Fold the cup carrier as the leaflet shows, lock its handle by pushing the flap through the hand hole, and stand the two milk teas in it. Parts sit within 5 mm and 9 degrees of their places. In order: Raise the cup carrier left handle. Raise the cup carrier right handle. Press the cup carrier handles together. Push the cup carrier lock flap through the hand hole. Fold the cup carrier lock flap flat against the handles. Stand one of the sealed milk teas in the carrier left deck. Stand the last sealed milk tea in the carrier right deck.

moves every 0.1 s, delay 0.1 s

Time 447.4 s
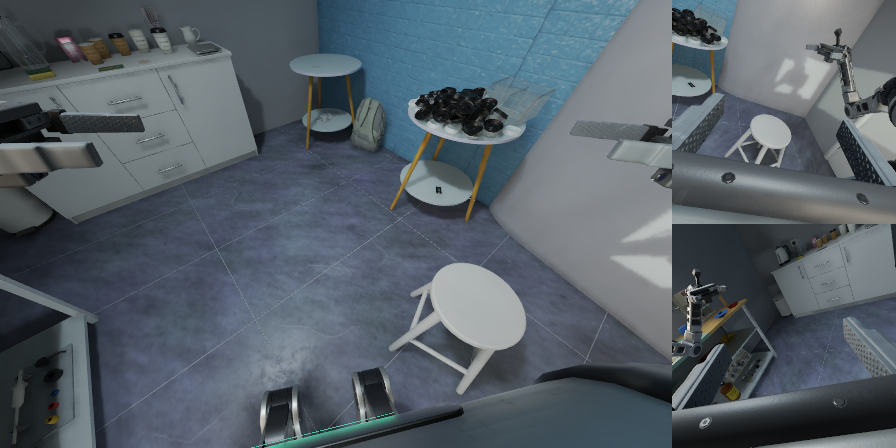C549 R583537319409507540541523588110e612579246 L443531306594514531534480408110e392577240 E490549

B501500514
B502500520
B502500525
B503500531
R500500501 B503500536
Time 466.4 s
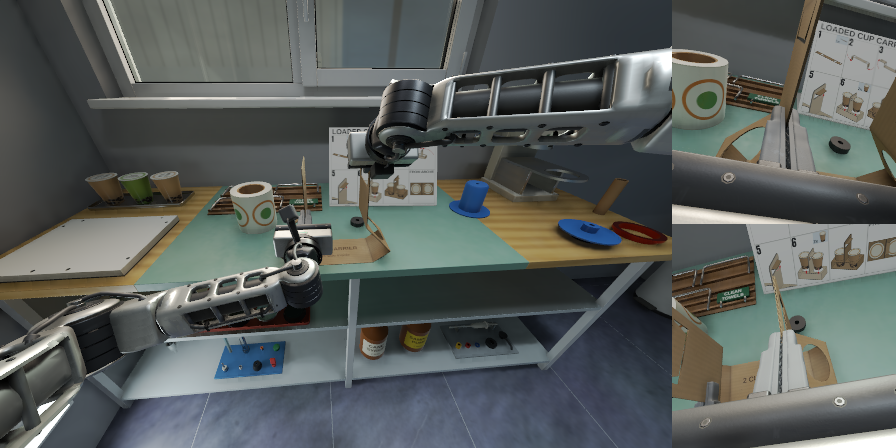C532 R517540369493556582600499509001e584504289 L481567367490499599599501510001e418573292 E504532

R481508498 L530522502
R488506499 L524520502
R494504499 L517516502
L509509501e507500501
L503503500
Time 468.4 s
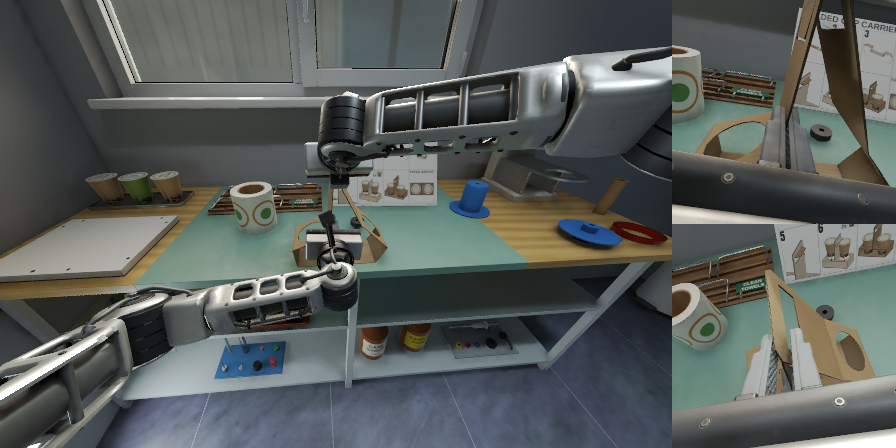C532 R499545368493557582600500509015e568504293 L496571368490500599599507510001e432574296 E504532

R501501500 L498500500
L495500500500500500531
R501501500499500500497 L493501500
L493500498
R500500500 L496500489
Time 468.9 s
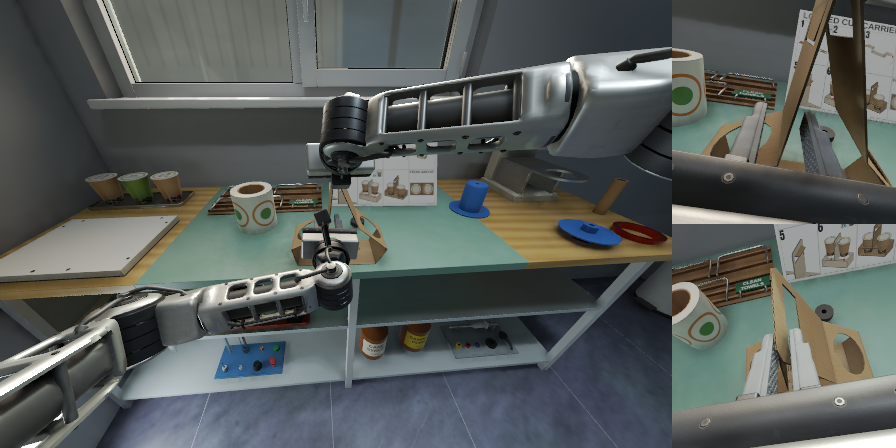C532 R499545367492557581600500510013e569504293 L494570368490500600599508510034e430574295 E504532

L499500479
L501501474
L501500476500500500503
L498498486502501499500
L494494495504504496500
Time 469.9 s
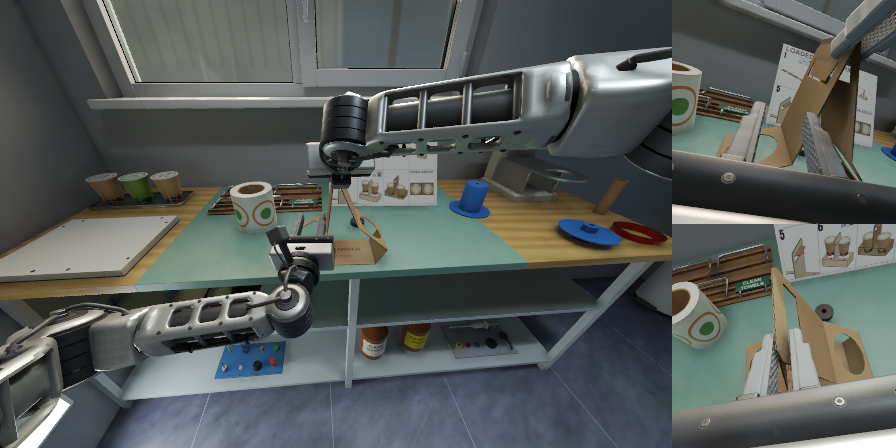C532 R499545367492558581600500510013e569504293 L485562357508481598599489490037e413574288 E504532

L488474504509524483526
L492471508506527482500
L495471510503529481540
L498473509500530482500
L499475509496529484526
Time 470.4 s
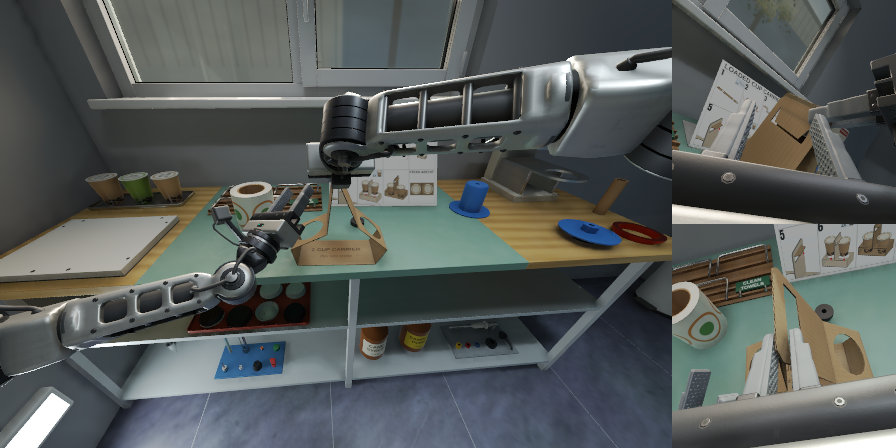C532 R499545367492558581600500510013e569504293 L480547360541460582575464444070e396566280 E504532

L500480511488526489500
L503484512481523493500
L505489512474520498500
L507494512469519503500
L506496512466518506500e503484510
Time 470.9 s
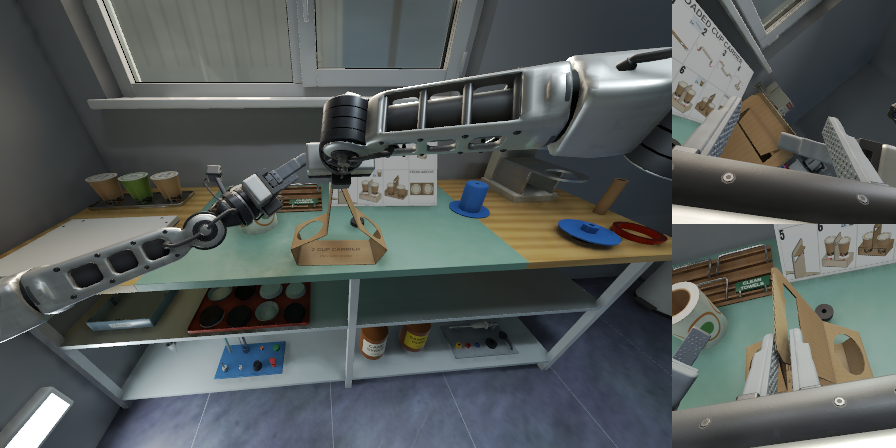C532 R499545367492558581600500510013e569504293 L482538367569476569540434437080e392558279 E504532

L507498510465518507500e510483517
L507500508465516508500
L507502506466513509500
L506507506467509512500
L506512505467506514500
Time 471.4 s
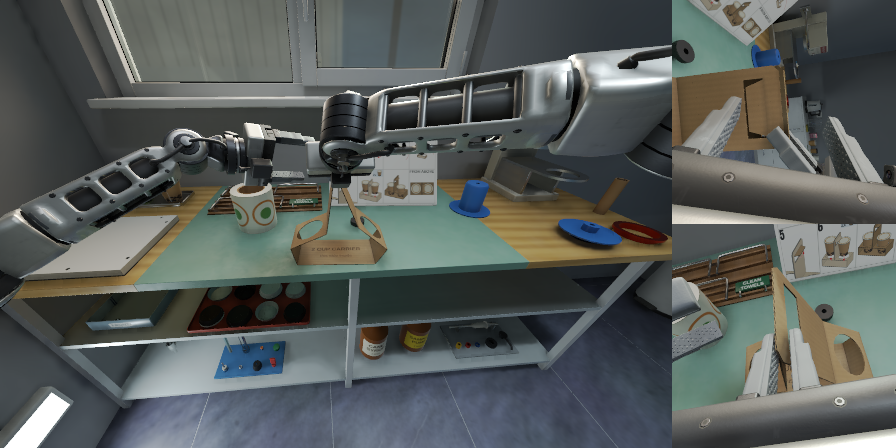C532 R499544367492558581600500510013e569504293 L485536372585520549536411473080e398546289 E504532

L509514503471504514500
L512513502477502512500
L516510502485501508500
L518507502491501505500
L515505502
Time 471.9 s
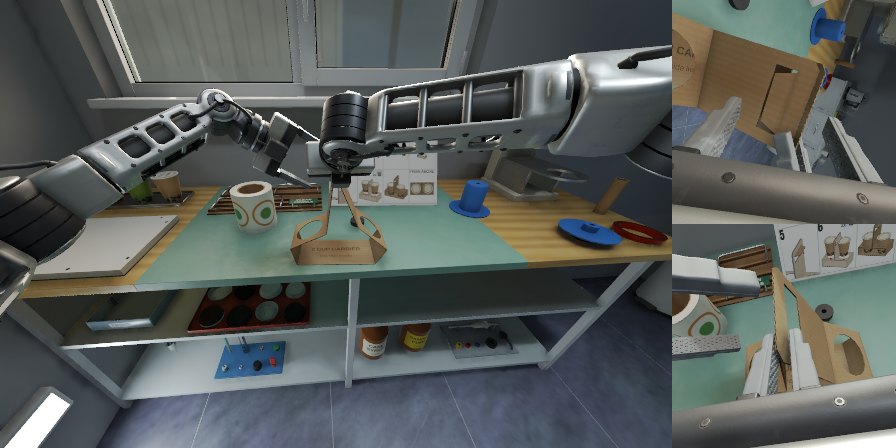C532 R499544367492558581600500510013e569504293 L491543374580556523554417514080e413533300 E504532

L510503501
L505502501
hold
hold
hold
R500499500500503500506 L503510500500503498500
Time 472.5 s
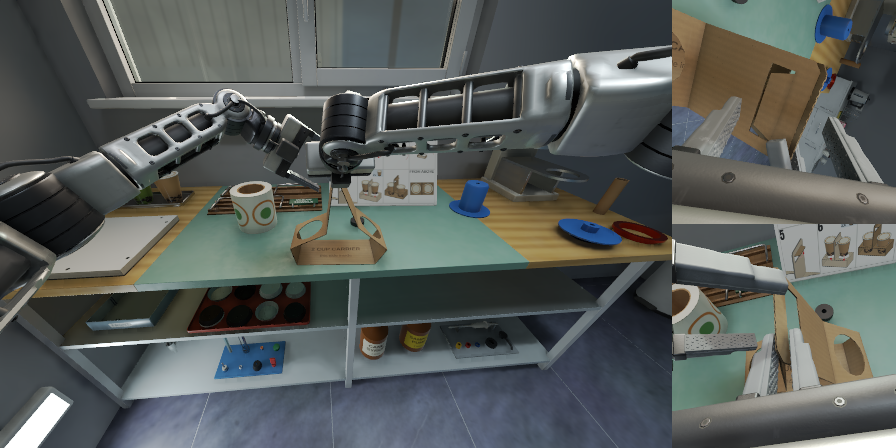C532 R499544367492558581600500510013e569504293 L495544374579557522555418515080e418533302 E504532

R500498500500506500500 L505519500500506497500
R500499500500505500500 L504521500500505498500
R500502500 L501516500501502499500
R500505500 L500512500
R500507500 L499510500
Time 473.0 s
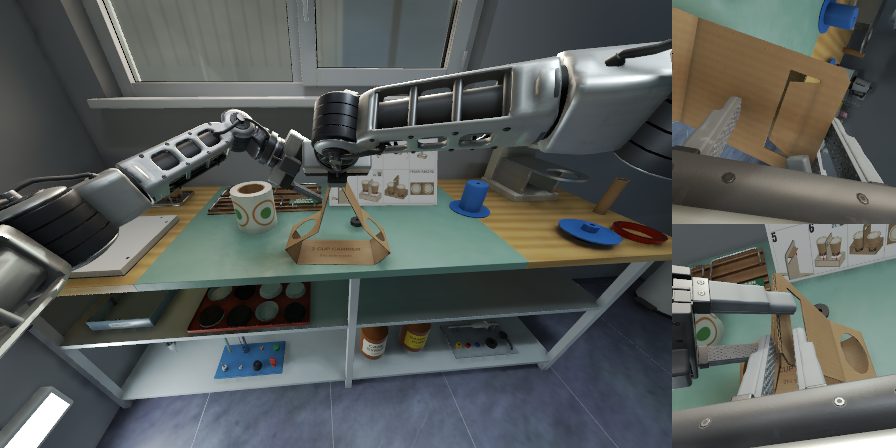C532 R499544367497558582600500504019e567504293 L497551374582555517553416511081e419538302 E504532

R500507500 L499508500
R500505500500500500481 L499506500
R500504500e499498500 L500505500
R500504500 L500504500
R501504500 L500504501
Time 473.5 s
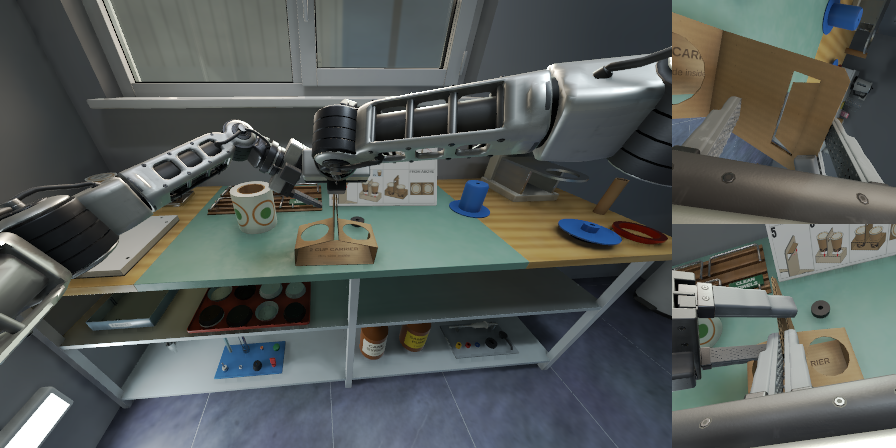C532 R499547367497557582600500504004e566505294 L497555374582554517553416511081e419540302 E504532

R501506501 L500506501
R500508501 L499508500
R500510500 L500508500500500499500
R500510500 L505498502501500494500
R501510501 L510487504502500490500
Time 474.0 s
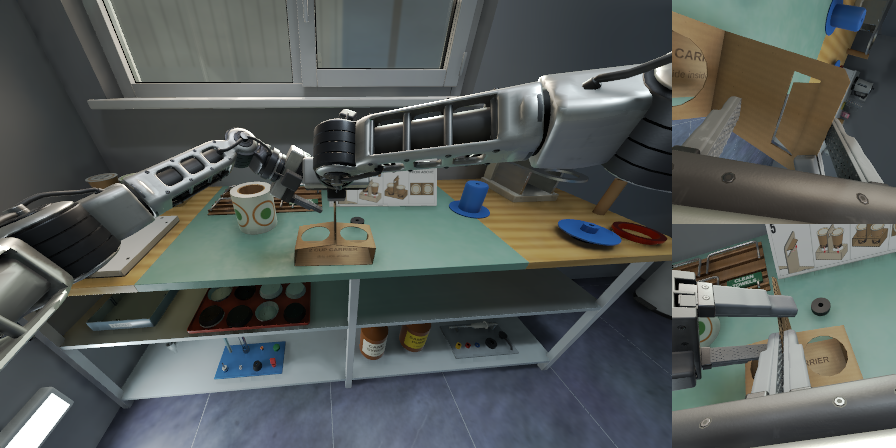C532 R499551367497557582600500504003e566506295 L497559374582554518553416511081e418542302 E504532

R500507500 L508489502501500493500
L503496501
hold
L500499500500500500470
R500501500
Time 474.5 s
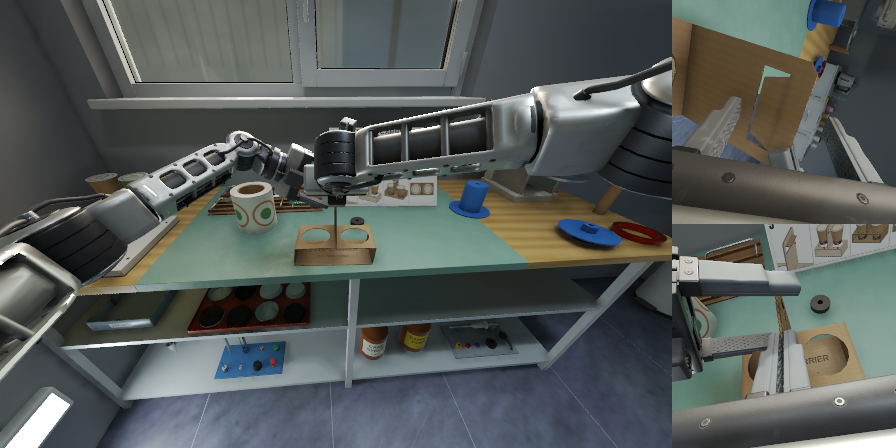C532 R499554368497557582600500504003e566508295 L500555375587546518545411510080e420544302 E504532

R500502500 L500500500
hold
hold
hold
R499503500
R498506500
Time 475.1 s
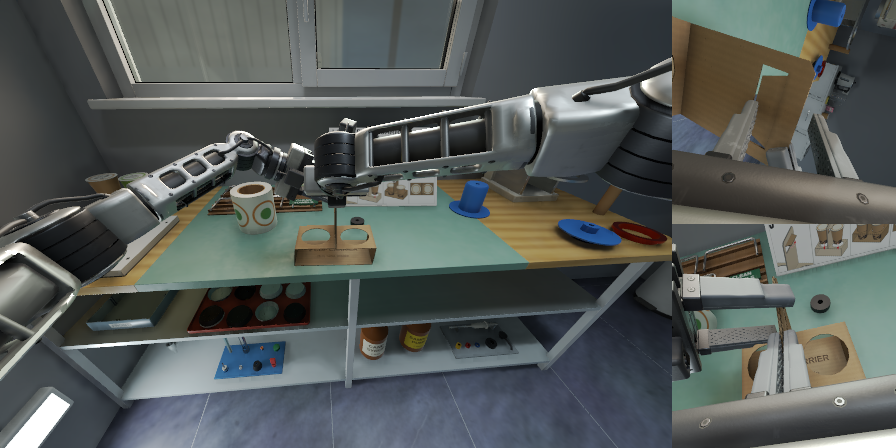C532 R499554368497557582600500504003e566508295 L500555375587546518545411510050e419544302 E504532

R498508500 L499501500
R498508500 L498501500500499500500
R497508500
R497508500 L498500501
R498508500
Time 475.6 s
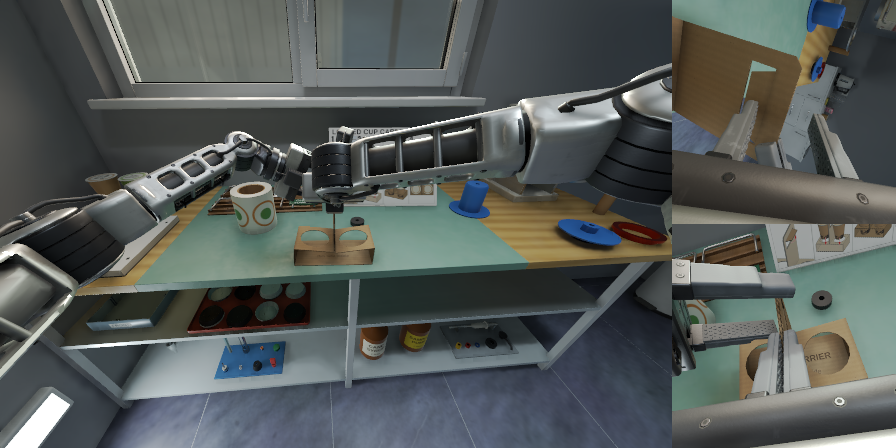C532 R498557368497557582600500504003e565510296 L499556375587546519545411510050e419544302 E504532

R498507500 L499500500
R499501500
R500494500 L499501500500499499500
R501491500
R501491500 L500500500500500500500
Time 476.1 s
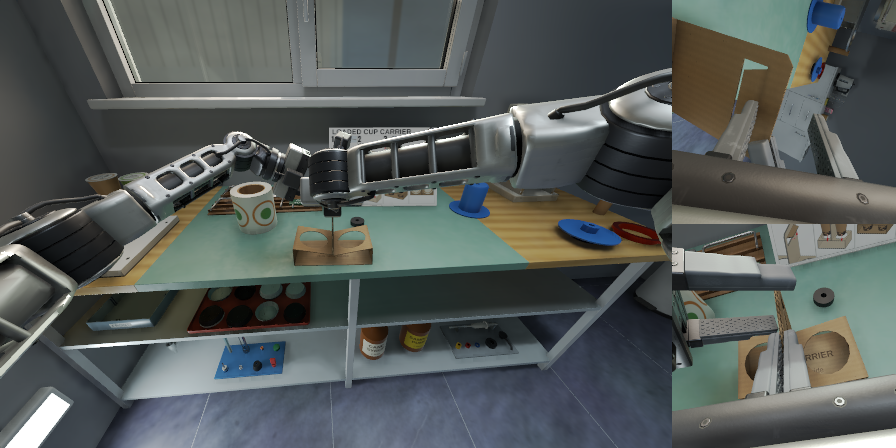C532 R497559367497557582600500504003e564510296 L498556375587545520544411510050e418544302 E504532

R500490500
R500491500
R500495500
hold
hold
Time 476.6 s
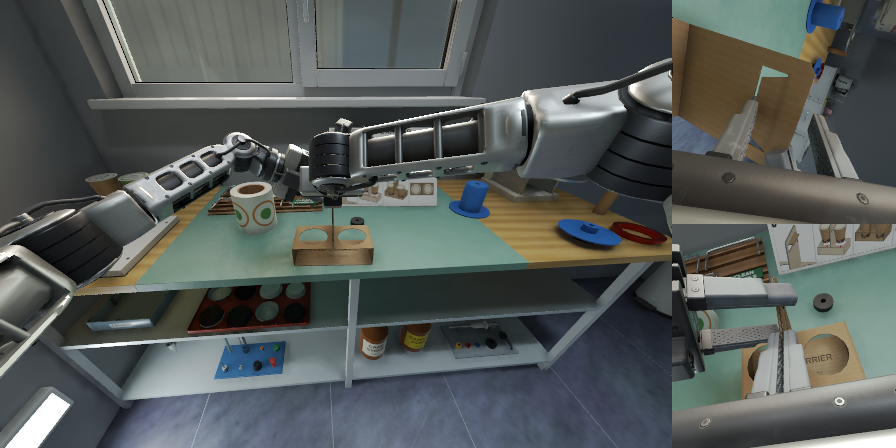C532 R498554367497557582600500504003e565508296 L498556375587545520544411510050e418544302 E504532

L503499500501500494500
L506499499503500489500
R498501501 L505500500503500489500
R496501500 L504499500502500490500
hold
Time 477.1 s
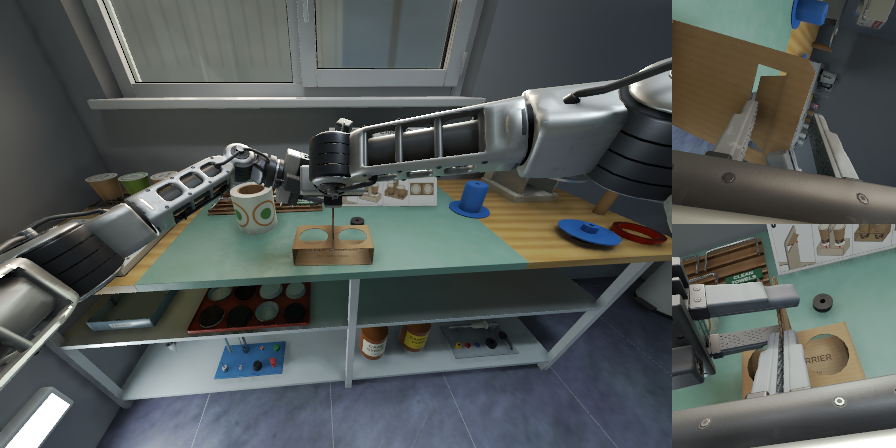C532 R498554368497557582600500503003e565508296 L500555375592534521534406507051e417549300 E504532

L503499499500500498497
hold
hold
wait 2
R498501499e500498499 L501498499
R499501499500499501514e501497498 L498498499
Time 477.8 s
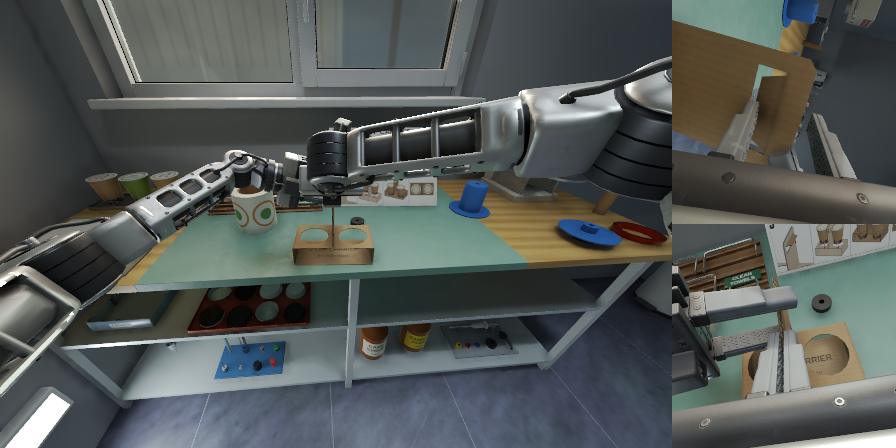C532 R498554368498557582600499502003e564508296 L500556375593530521529405507048e417551300 E504532

R500501500
L499499501500500499500
hold
R500501499
R500509497501499500500
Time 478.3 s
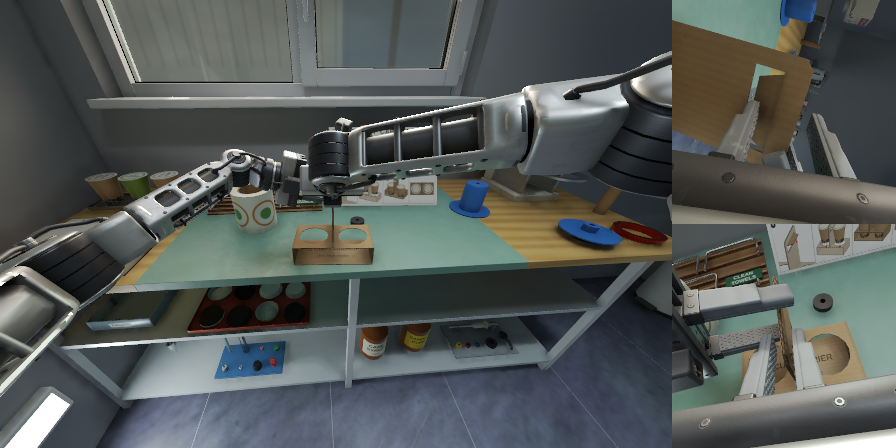C532 R498554368497557582600500503017e564507295 L499555375593529521528404507048e417551300 E504532

R500517496502498500500
R500525498504499500500
R500529502506500500500
R499525507505500500500
R500516511503500500500
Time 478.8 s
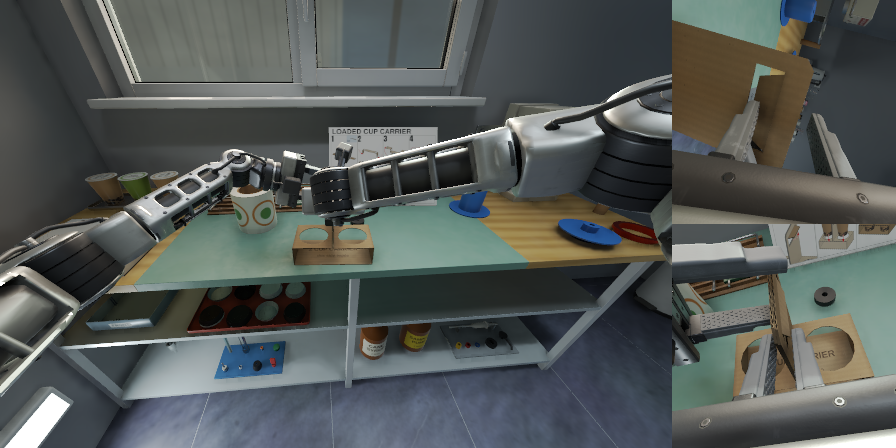C532 R498564367496552585600500505017e565513297 L499555375593529521528404507048e417551300 E504532

R500508508
hold
hold
R500499500500500500483
hold
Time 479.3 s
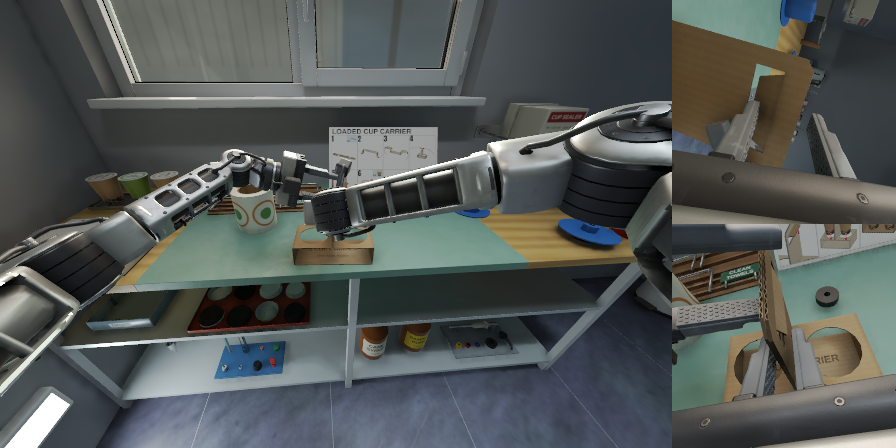C532 R497569370496550586600500505017e563516298 L499555375593529521528404507048e417551300 E504532

hold
hold
L501500499
R497499499 L504499498501500498500
R494497499 L508497496501500496500
R491497499 L511496497501501495500
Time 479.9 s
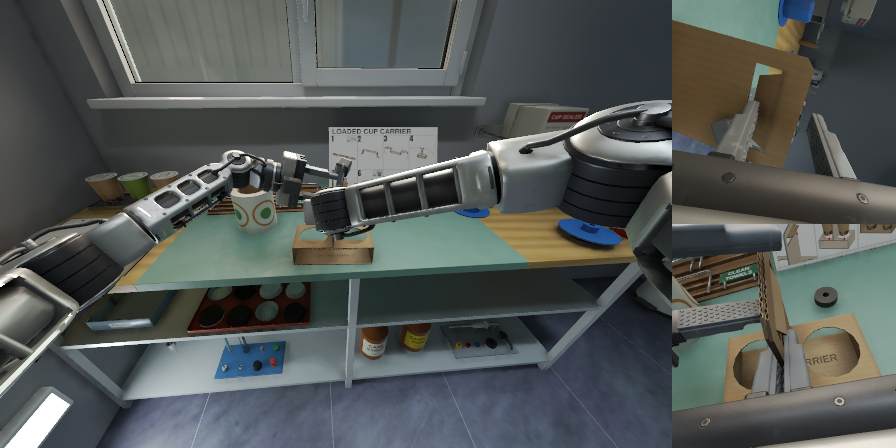C532 R498568370497550586600500503003e563516298 L499554375594527522527404506048e416552299 E504532

R489498499 L516496496500501495500
R488500499 L518494496500501495500
R487501498 L519492495501502494497
R487503497 L519490495501503493500
L517489495501502491464
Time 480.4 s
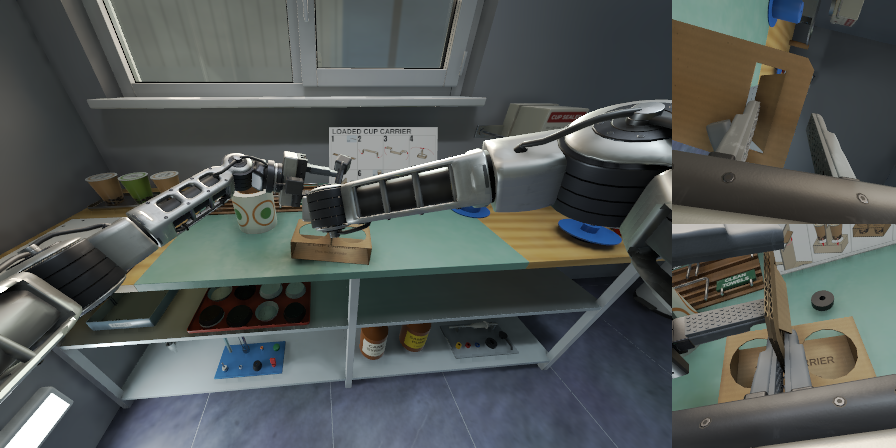C532 R498567371500549587600501500004e562516299 L501553375595522524522403504047e417553299 E504532

L514493495501502488500
L510496495502502486500
R490507497 L510499495502502485500
R491505497 L511499495502502487500
R493503498 L511499496501502490500
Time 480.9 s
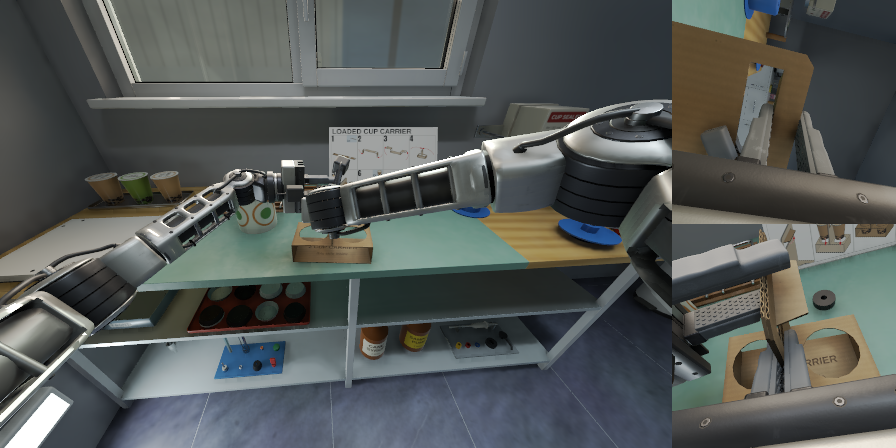C532 R498567370499549587600499501004e562516299 L502553375597506523506400501022e418560298 E504532

R495502498e501497499 L510499496501502493500
R495502498 L509500496
R495502498 L507500496
L507500496500502497500
R495501499
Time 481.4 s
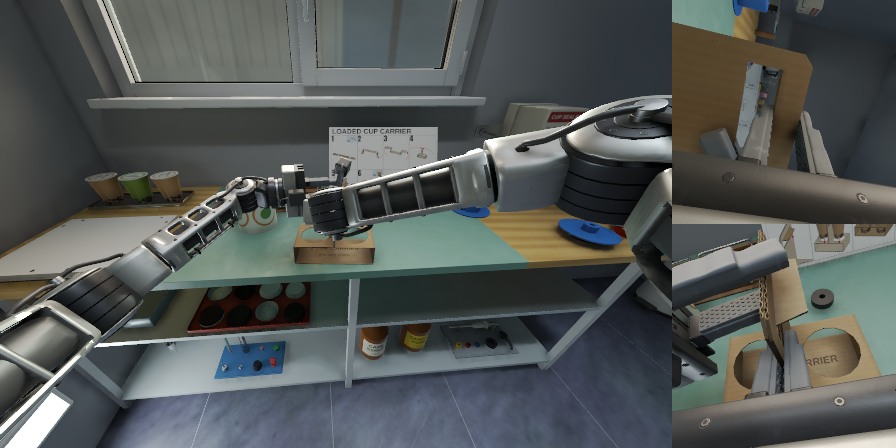C532 R498568370499549587600499501004e562515298 L502554375597501524501400500022e420564297 E504532

hold
hold
R500500500500500500500 L500500500500500500500
hold
hold
hold
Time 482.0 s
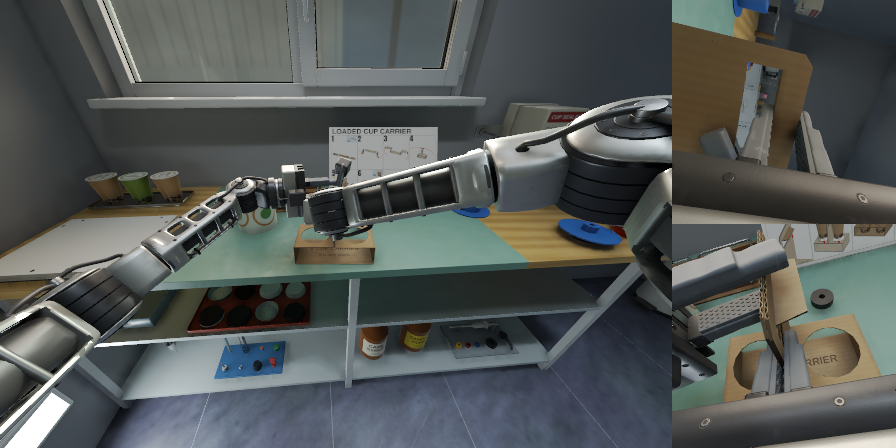C532 R498568370499549587600499501003e562516298 L502554375597501524501400500022e419564297 E504532

hold
hold
R500500500500500500519 L500500500500501500512
hold
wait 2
R498499497500498501500 L499500498500500499500
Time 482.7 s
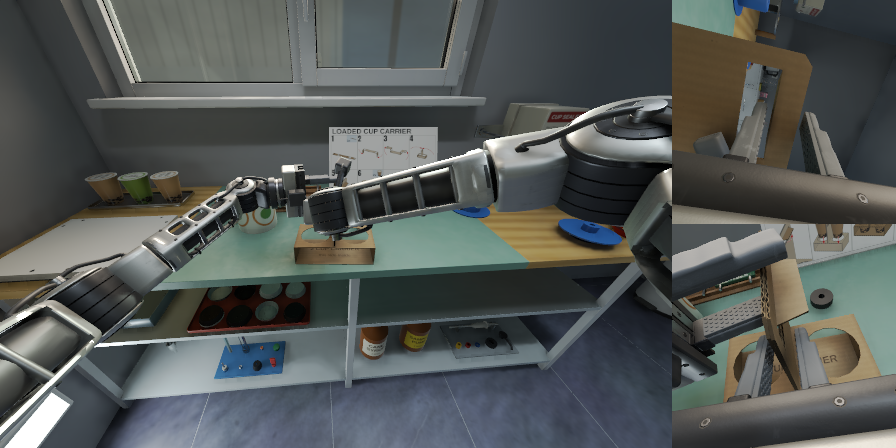C532 R498568370500549587600499501022e562516298 L502554375597501524501400500034e420564297 E504532

R496497493499497501500 L498499496500501498500
R496493487499497501500 L491500494500502498500
R498488480 L481500493501501499500
R502484473500500500500 L474498491502499503503
R507481469500502500500e511480491 L473496487502498508500
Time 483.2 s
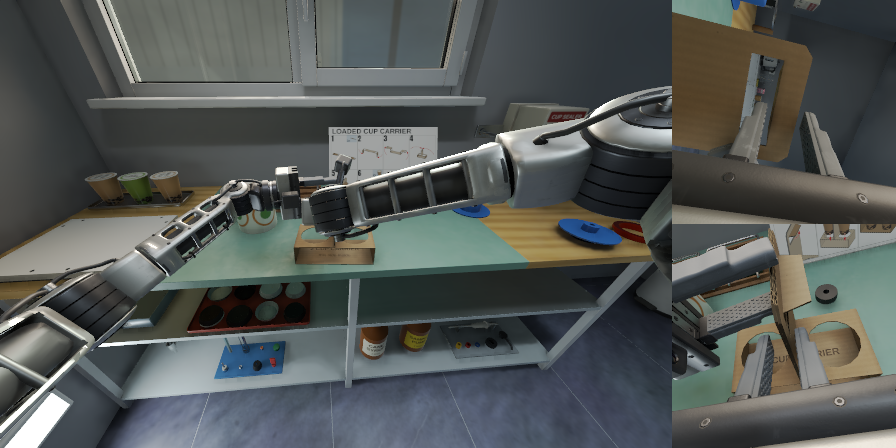C532 R497565364495550586600500505022e565513297 L498554373598498522498400500034e417565295 E504532

R515480470499503500515 L477494483504496514511
R525481473498505500500 L483490479506494519500
R535482475497507500533 L488487476507493524509
R543482478496509501500e531484482 L491486474508492526500
R548482479495511501517 L491485473509491527509
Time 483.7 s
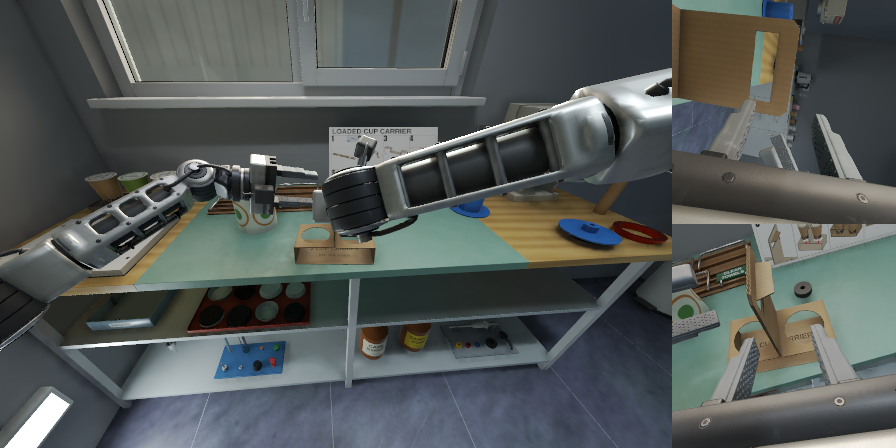C532 R508555349501552585600500498055e575504291 L487549362592524532528404492055e398553287 E504532

R549482480495511501500 L491485473508491528500
R549482480495510500518 L490484474508492528509
R550482480496510500500e534491472 L489484474508492528500
R546483481496510500518 L488483474508491527509
R541485483496509500500 L488482474509491527500
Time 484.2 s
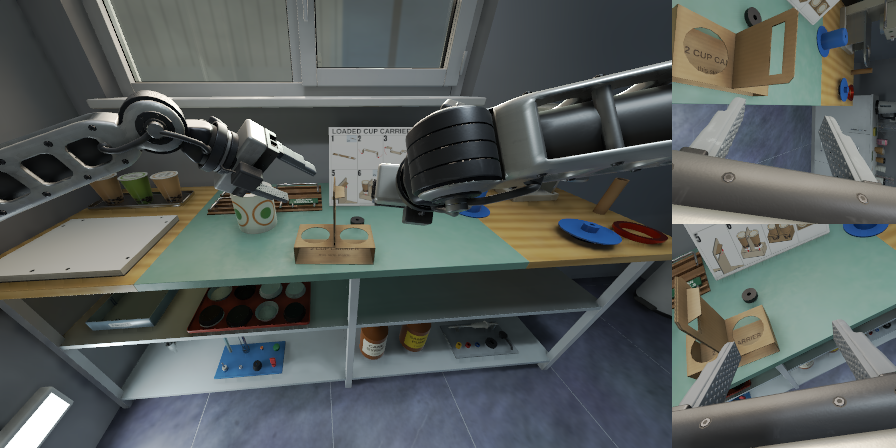C532 R531546339514559580598501482090e594498279 L483542349567556549569429487073e391531282 E504532

R532489487497507500500 L488482474509491528509
R521493491498505500500 L488481474508491528500
R511496495499503500500 L489481475507492526509
R504498498 L490483477507493523500
L492487482505494518500
